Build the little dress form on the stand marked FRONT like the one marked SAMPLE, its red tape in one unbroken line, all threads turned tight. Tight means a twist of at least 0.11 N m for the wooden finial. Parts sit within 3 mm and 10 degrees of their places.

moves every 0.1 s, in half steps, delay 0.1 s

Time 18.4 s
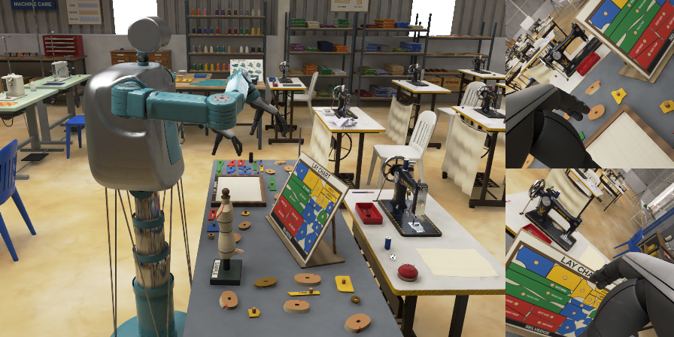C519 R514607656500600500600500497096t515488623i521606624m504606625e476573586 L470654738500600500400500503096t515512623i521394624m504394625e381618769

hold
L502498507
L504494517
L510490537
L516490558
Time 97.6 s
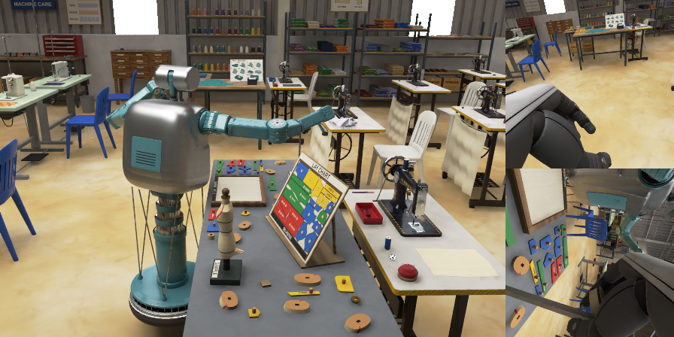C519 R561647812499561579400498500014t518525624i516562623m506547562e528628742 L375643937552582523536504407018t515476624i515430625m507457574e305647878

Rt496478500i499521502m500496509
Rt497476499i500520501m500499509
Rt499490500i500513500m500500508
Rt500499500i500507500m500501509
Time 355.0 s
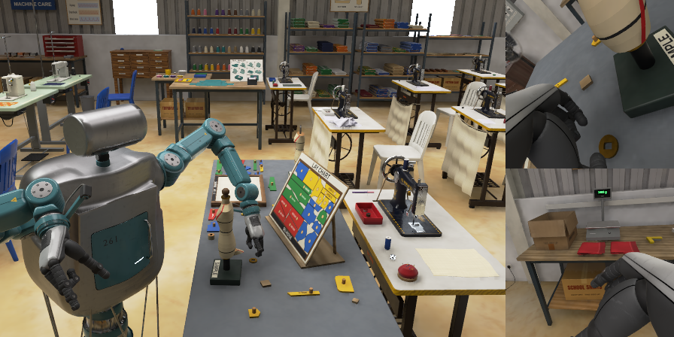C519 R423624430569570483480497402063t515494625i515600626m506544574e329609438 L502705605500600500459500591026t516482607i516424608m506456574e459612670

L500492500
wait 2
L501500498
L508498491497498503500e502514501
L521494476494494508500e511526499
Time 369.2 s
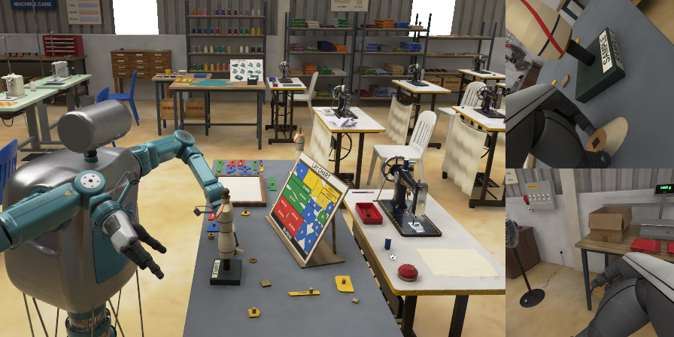C519 R451624455571570508514497401063t515494625i515600626m506544574e360609431 L482710618520598505459504591014t515475624i515435626m506456566e426629689

Le500502503
Le500500500
Le500500500
Le500500500
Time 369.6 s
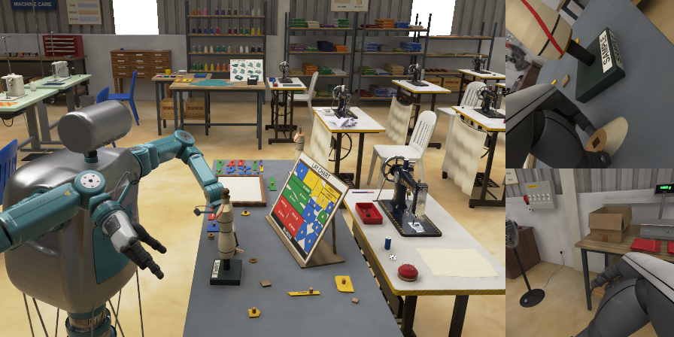C519 R451624455571570508514497401063t515494625i515600626m506544574e360609431 L482710618521598505459504591014t515475624i515435626m506456566e426629689

Le500500500
Le500500500
Le500500500
Le500500500
L500500500498500499500e499500502
L499500502494500498500e493498505
L499500504488500495500e486496507
L500498506484500491500
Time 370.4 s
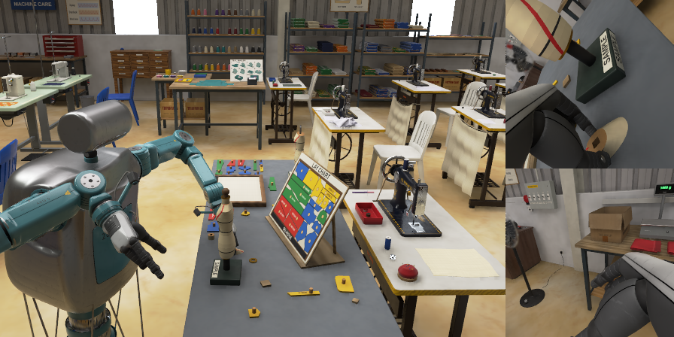C519 R451624455571570508514497401063t515494625i515600626m506544574e360609431 L481710618521598503459506591014t515475624i515435626m506456566e425629690

L500498506482500490500
L499498504485500493500
L499500504488500495500
L499500504490500497500
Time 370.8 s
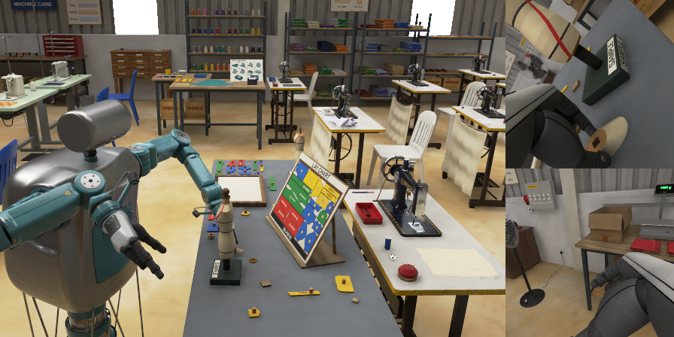C519 R451624455571570508514497401063t515494625i515600626m506544574e360609431 L481709618527596492460519590014t515475624i515435626m506456566e421629691

L499500504490500497500
L499500504488500495500
L499500504488500495500
Re503510500 L497502503488502495500e496500502
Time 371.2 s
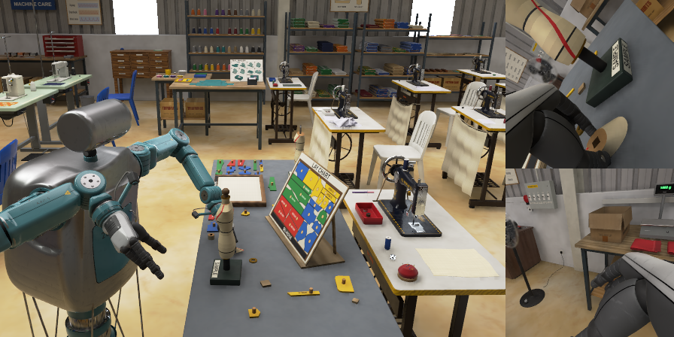C519 R451624455571570508514497401063t515494625i515600626m506544574e360608431 L481709619530594485460527588014t515475624i515435626m506456566e420627691

L496504502487504497500e479524506
Re506522500 L500502503488504498500
L502498504487502497500
L506498502485500496500
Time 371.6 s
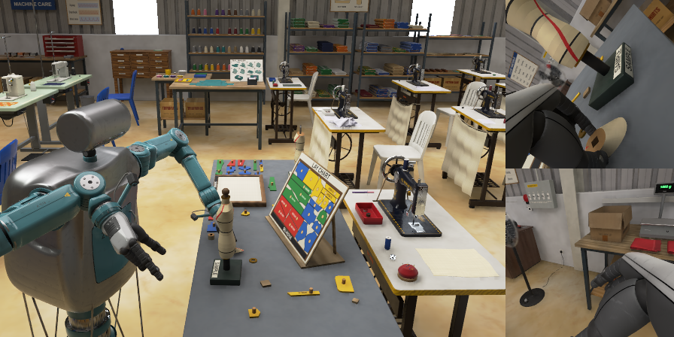C519 R451625455571570508514497401063t515494625i515600626m506544574e361611430 L481709619533592478462534586013t513473624i515434626m506456566e419628692

L514500496491500495500
L525500489495500496500
L531500485t500493499i501510498m500500499
L535502480
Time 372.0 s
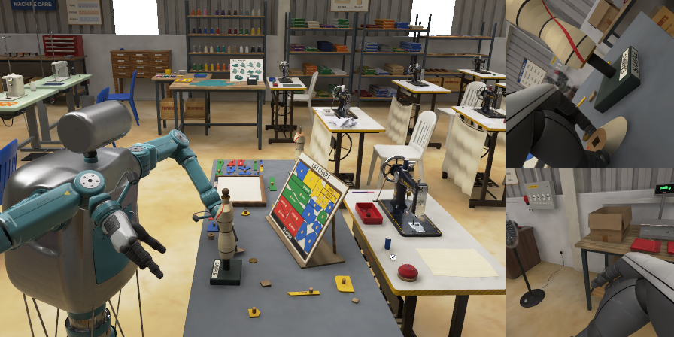C519 R451624455571570508514497401063t515494625i515600626m506544574e360610431 L483708618535589471463541583013t515473624i515434626m506456566e420630691

L538502477
L539502478
L541502480
L539502478e535508480
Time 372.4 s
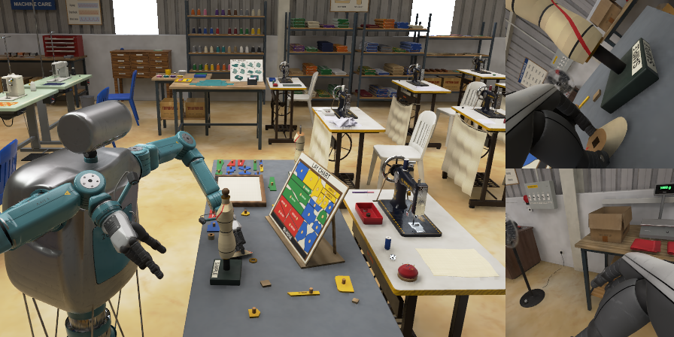C519 R451624455571570508514497401063t515494625i515600626m506544574e360610431 L490708613535589471463542583013t514473624i515434626m506456565e428630688

L535502480e529510485
L530502483
L526502488
L518502491
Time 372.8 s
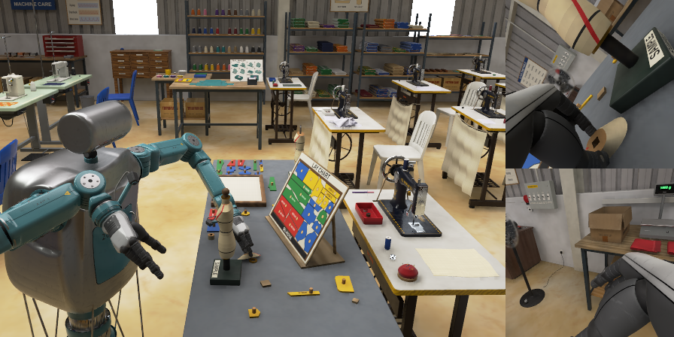C519 R451624455571570508514497401063t515494625i515600626m506544574e360610431 L497708609536589471463542583013t514474624i515434626m506456565e435632685

L511502493507500504500
L508502494515500507500
L508502491522500511500
L508502488528500513500
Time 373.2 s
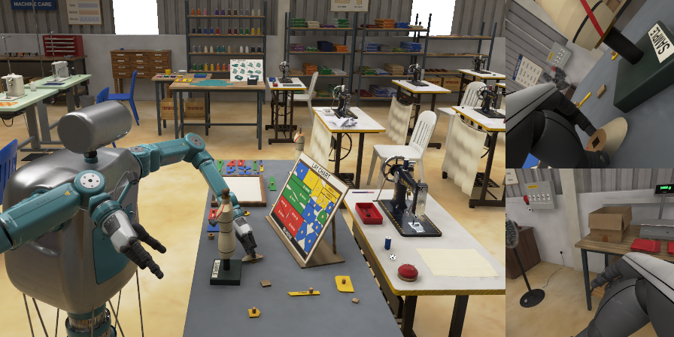C519 R451624455571570508514497401063t515494625i515600626m506544574e360610431 L500708607533591476462537585013t514474624i515434626m506456565e438631683

L508502488531500513500e535476477
L506502490531498513500e528492479
L502502491527500512500
L502502494519500508500t500493499i501508498
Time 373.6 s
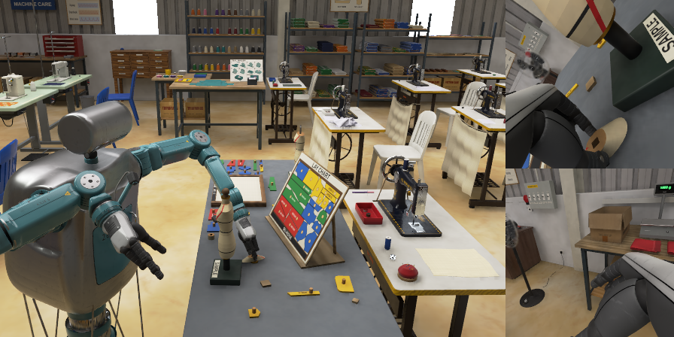C519 R451624455571570508514497401063t515494625i515600626m506544574e361610431 L501709605525597495460515590014t514474624i515435626m506456565e445627679

L501502496512500505500t500497499i501504499
Lt501500500i500499500
Lt501501500
Lt501501500i500498500
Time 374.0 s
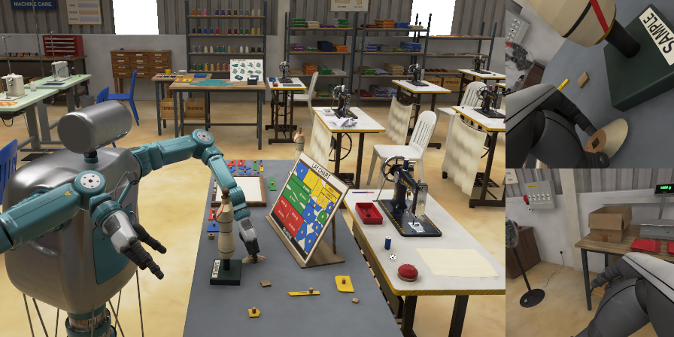C519 R451624455571570508514497401063t515494625i515600626m506544574e360610431 L501709605521598505459504591015t513475624i515434626m506456565e448625676

L500500500t500502500i499498500
Lt500504500i500496500
Lt501510500i500490499m500500502
Lt501510500i500490499m500500504
Lt501506500i500493499m500500506
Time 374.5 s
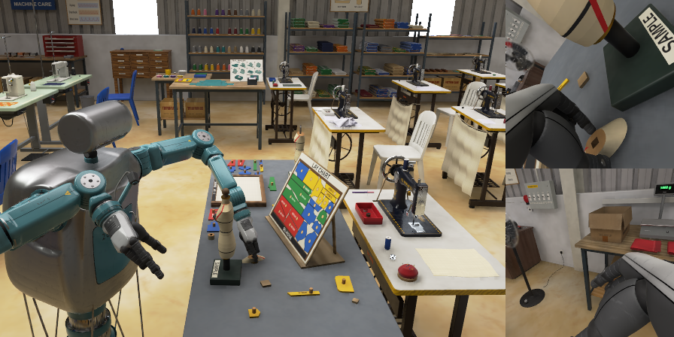C519 R451624455571570508514497401063t515494625i515600626m506544574e360610431 L501709605521598505459504591023t514480625i515428626m506456566e448625676

Lt501501500m500500506
hold
Lm500500503
hold
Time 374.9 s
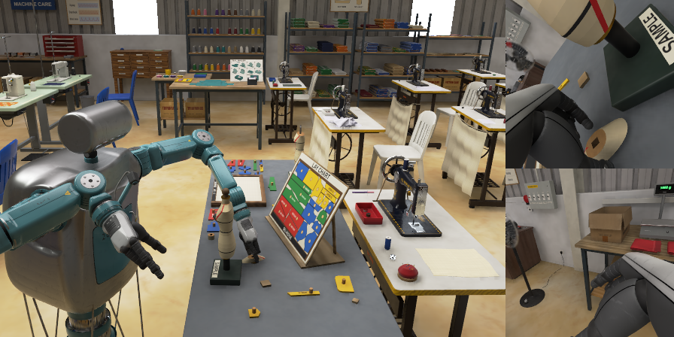C519 R451624455571570508514497401063t515494625i515600626m506544574e360610431 L501709605521598504459505591031t515485625i515421625m506456573e448625676

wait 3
L500502500
hold
hold
L501494498
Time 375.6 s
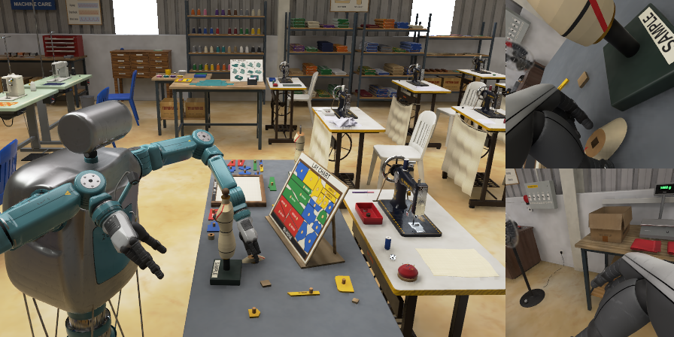C519 R451624455571570508514497401063t515494625i515600626m506544574e360610431 L501709605521598504459505591031t515485625i515421625m506456574e448625676

L504486501499500504500
L516482506498500512500e503494497
L528482511497500519500i500501500
L532482512496500523500
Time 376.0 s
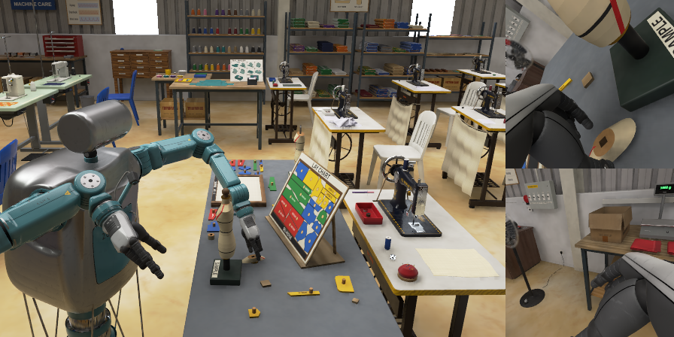C519 R451624455571570508514497401063t515494625i515600626m506544574e360610431 L503706606515599504459503591031t515485625i515421625m506456574e448624676

L533484510495502525500
L523490507493502520500
L512494502
hold
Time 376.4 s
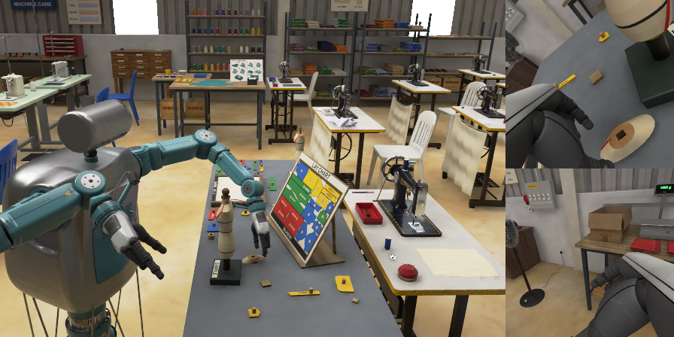C519 R451624455571570508514497401063t515494625i515600626m506544574e360610431 L508703608500600500459500591031t515485625i515422625m506456574e452624673

L500500500
hold
Li500499500
Lt500505501i500493501
Lt500515501i500484501
Lt500522500i500480500
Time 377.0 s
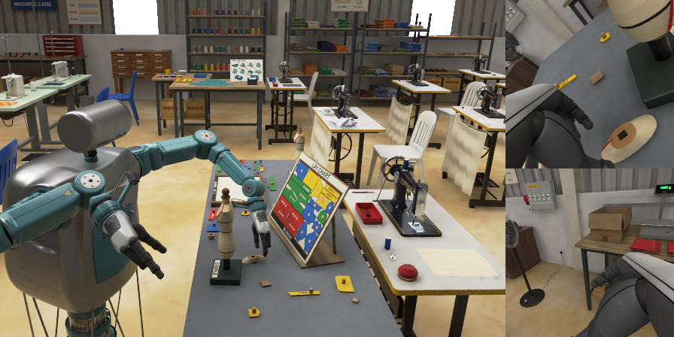C519 R451624455571570508514497401063t515494625i515600626m506544574e360609431 L508703607500600500459500591033t515486625i515420626m506456574e452624672

Lt500521497i501483498
Lt500513497i501489497
hold
hold
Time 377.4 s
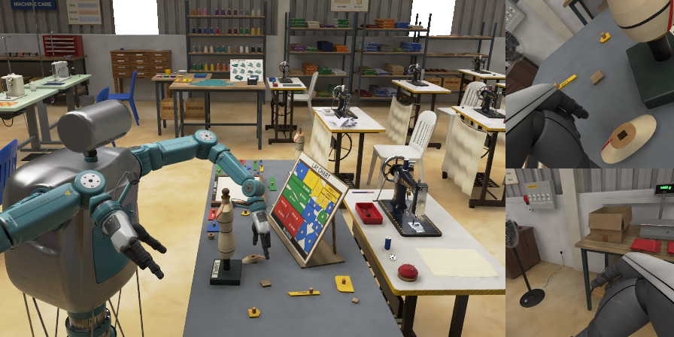C519 R451624455571570508514497401063t515494625i515600626m506544574e360609431 L508703607500600500459500591067t515510624i515399625m506456574e452624672

hold
hold
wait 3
L498488499t501489502i500504500
L498470499t501484501i500509500
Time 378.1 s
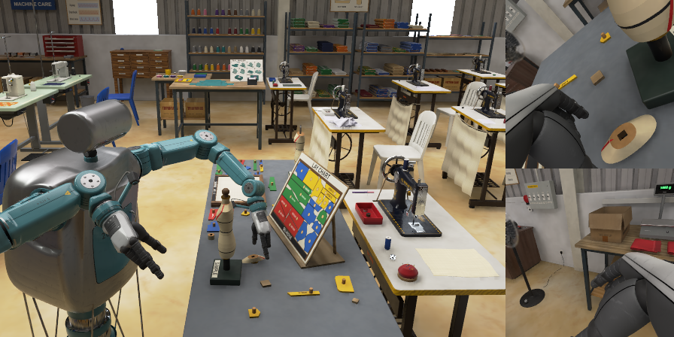C519 R451624455571570508514497401063t515494625i515600626m506544574e360609431 L508703607500600500459500591069t515512623i515399625m506456574e452624672

L495444496502502501500t500485498i500509499
L492422494502506501500t500488492
L491404489500516500500t500488484i500507490
L488396490500526500500t500491486i500511483
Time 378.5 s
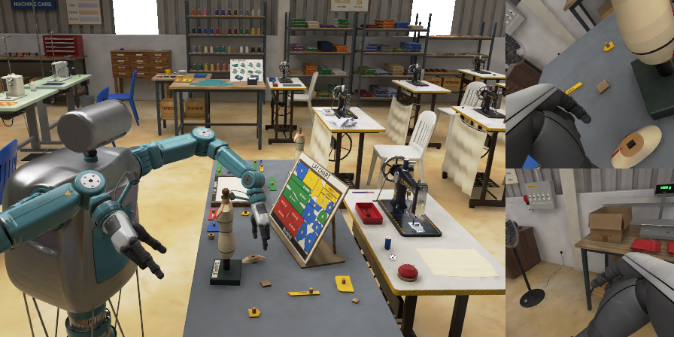C519 R451624455571570508514497401063t515494625i515600626m506544574e360609431 L507692607500600500461500592046t516494621i515410625m506456574e450621674

L486394488500534500500t500496498i500504496
L488396490500540500500t499501500i499498499
Re500502500 L486400488499546502500t500499497i501502494e517468480
L485402490500548503500t499498498i500504497m500500499e520462473
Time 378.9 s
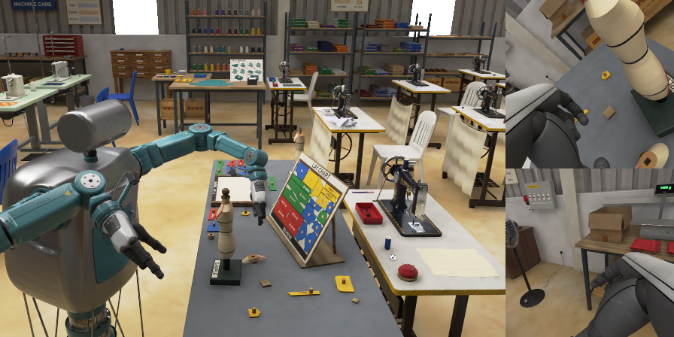C519 R451624455571570508514497401063t515494625i515600626m506544574e360609431 L505670604501600500483500599034t516486612i515417617m506456574e449617674

L485404490502548501500t500499498i500500498m499500500
L485406490500550500500i500499500m499500500
L482410490500552500500t500497499i500503498m500500499
L482416490500554500500t500500498i500501497m501500500
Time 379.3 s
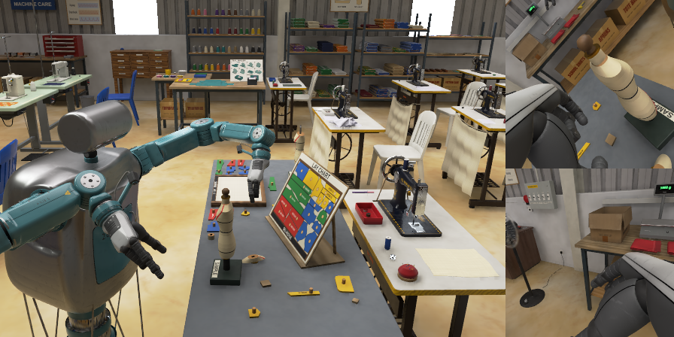C519 R451624455571570508514497401063t515494625i515600626m506544574e360610431 L501650602501600500519500598032t516485609i515420612m506456574e454610668

L482432493502548501500t500499499i500501500e525468455
L481450494502540501500t500497499i500502500m500500499e516474466
L483476499502528501500t500501500i500500498m500500501e508486481
L486498501500516500500e501494496
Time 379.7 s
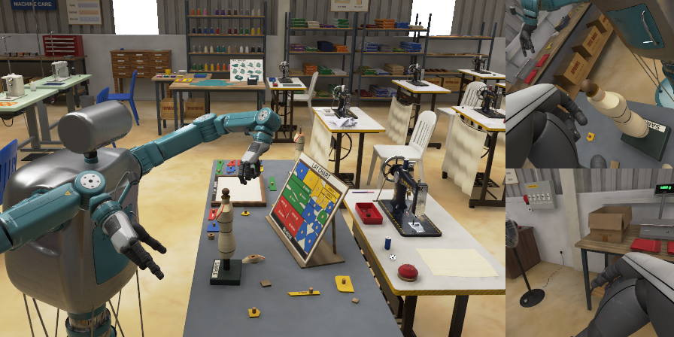C519 R451624455571570508514497401063t515494625i515600626m506544574e360610431 L497635601501600500551500586029t515483607i515422610m506456574e458604660

Lm500500501e497500503
hold
hold
hold
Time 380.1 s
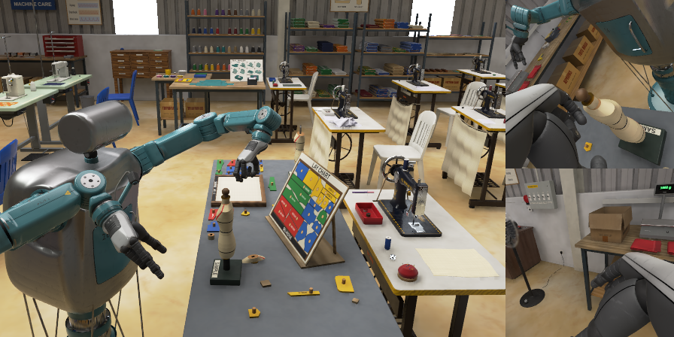C519 R451624455571570508514497401063t515494625i515600626m506544574e360610431 L496635601501600500557500582030t515484607i516422608m506456574e458603660

B500501499
B501507495
B502517487
B503530477
B505542468
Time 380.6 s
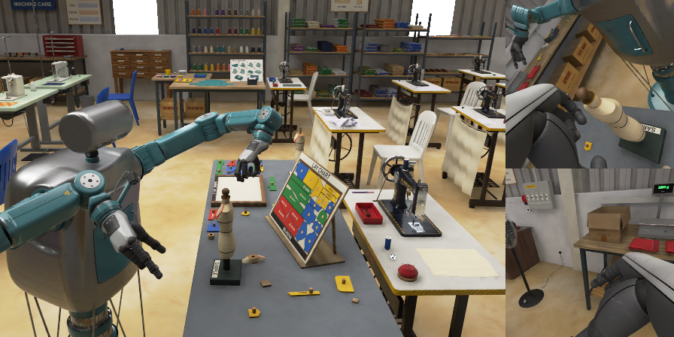C519 R450624456571570507512497401063t515494625i515600626m506544574e359610434 L497635601501600500559500581030t515484607i516422608m506456574e461603661

B506551461
B507558456
B508562453
B508563452
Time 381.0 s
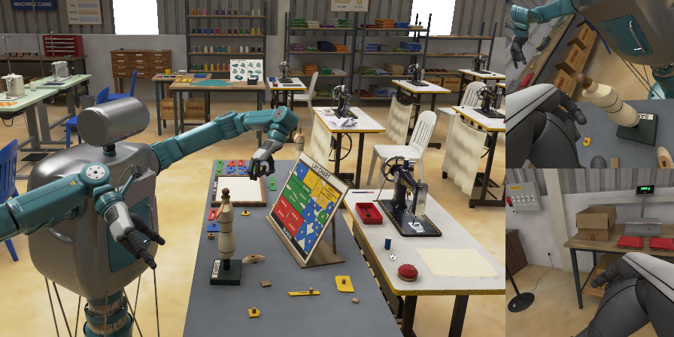C519 R447624466571570499501497400063t515494625i515600626m506544574e353610454 L510635605501600500567500574030t515484607i516422608m506456574e480603668

B508562453
B508558455
B507551460
B505542467
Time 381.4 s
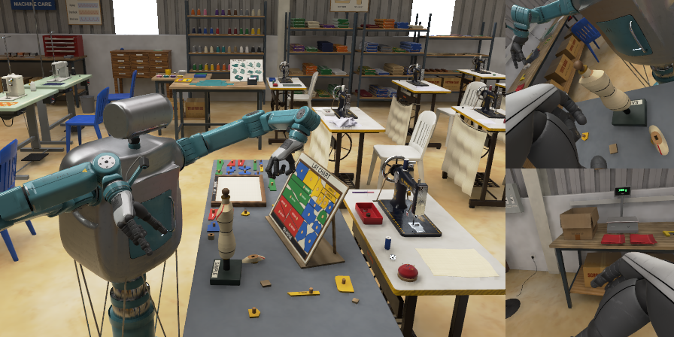C519 R444624479570570488486497401063t515494625i515600626m506544574e350610480 L526635608500600499577500564030t515484607i516422608m506456574e506603674

B503532475
B502520484
hold
hold
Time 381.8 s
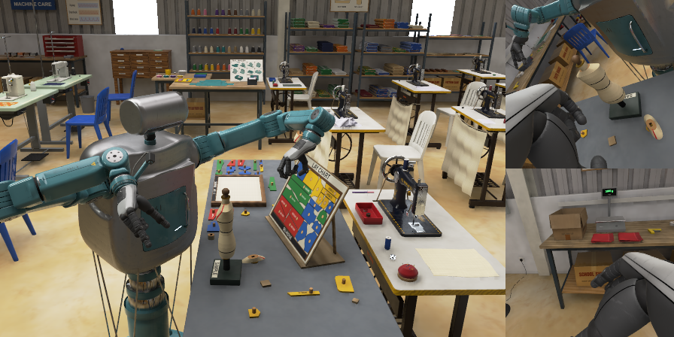C519 R443624487569570482478497402063t515494625i515600626m506544574e349610495 L536635608500600499582500557030t515484607i516422608m506456574e521603676

hold
hold
hold
hold
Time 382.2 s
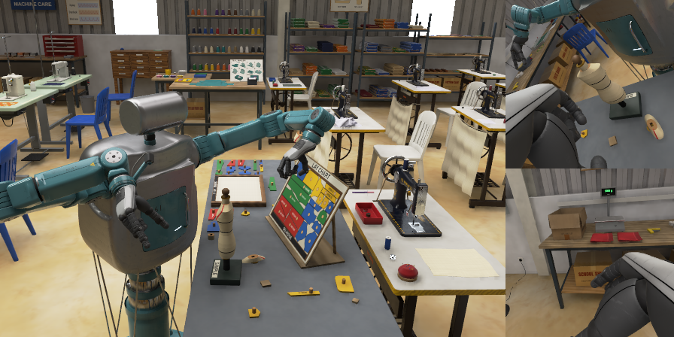C519 R443624486569570483478497402063t515494625i515600626m506544574e349610495 L535635607501600499582500557030t515484607i516422608m506456574e521603675

hold
L491510498
L484524497500504500500
L471544494500514500500
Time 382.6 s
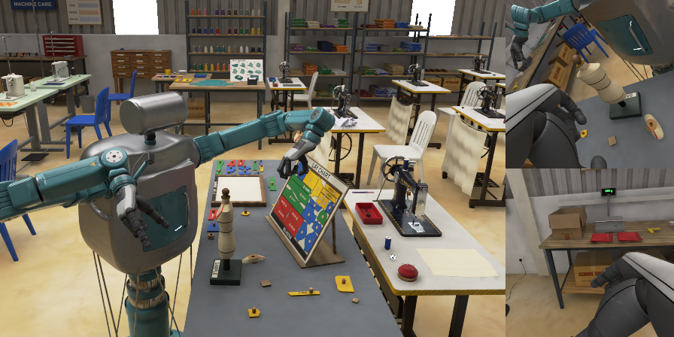C519 R443624486569570483478497402063t515494625i515600626m506544574e349610495 L535635607501600499582500557030t515484607i516422608m506456574e521604676

L458562491500526500500
L451572490500540500500
L451574493500550500500e510520479
L453570494500556500500e510514469
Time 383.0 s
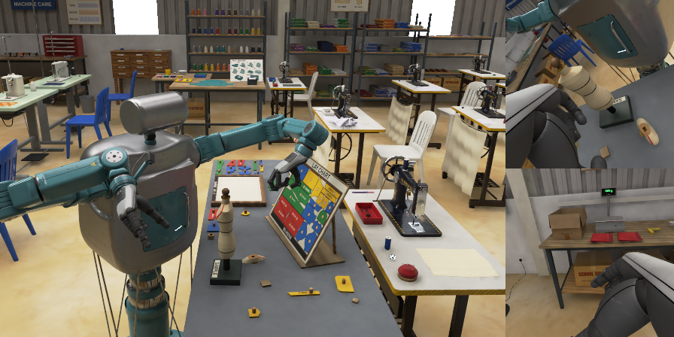C519 R443624486569570483478497402063t515494625i515600626m506544574e349610495 L527647606501600500591499541030t515484607i516422608m506456574e522608676

L457566495499558502500e511518462
L461564496502558501500e511520459
L463562497500558500500e509514455
L464560496500560500500
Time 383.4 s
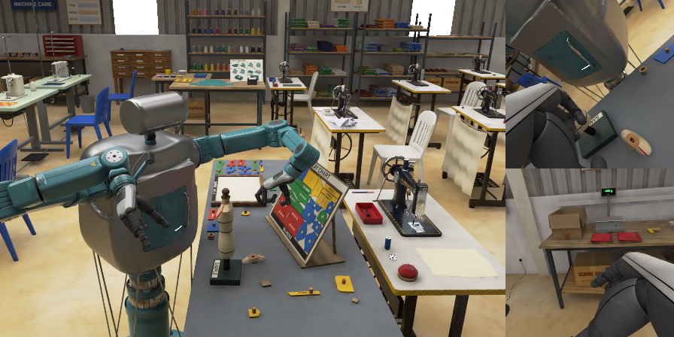C519 R443624486569570483478497402063t515494625i515600626m506544574e349610495 L517662605500600499600500500030t515484607i516422608m506456574e524612668

L464558496500560500500
L464558496500560500500
L465558494500560500500
L465560494500560500500e500516448
